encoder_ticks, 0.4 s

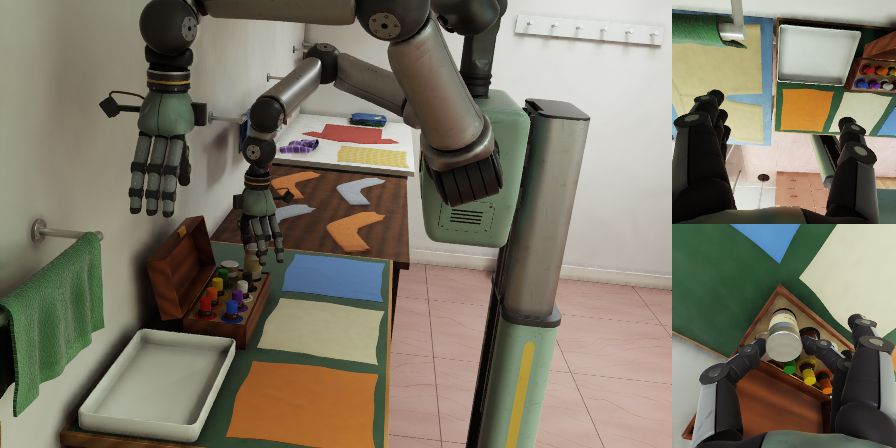R joints 107 27 -115 108 -68 9 38, 494 -112 132, 1 2 -100, -68 74 1, 36, tips 0 -28 145, 23 78 145, 0 26 146, -23 77 145. L joints -24 146 22 84 -80 51 -158, 521 424 423, 0 0 -100, 0 -100 0, 126, tips 0 76 145, 23 -74 147, 0 -74 147, -23 -74 147. Torso joints 739. Base. Camera 208 1389 733, 6 -94 -33, -99 -9 8
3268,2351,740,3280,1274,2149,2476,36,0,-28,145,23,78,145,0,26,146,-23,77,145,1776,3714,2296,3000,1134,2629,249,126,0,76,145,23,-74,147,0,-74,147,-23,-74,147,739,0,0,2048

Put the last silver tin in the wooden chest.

3259,2348,736,3275,1278,2141,2472,21,0,-14,141,23,78,145,0,5,140,-23,77,145,1776,3714,2296,3000,1134,2629,249,126,0,76,145,23,-74,147,0,-74,147,-23,-74,147,739,0,0,2048
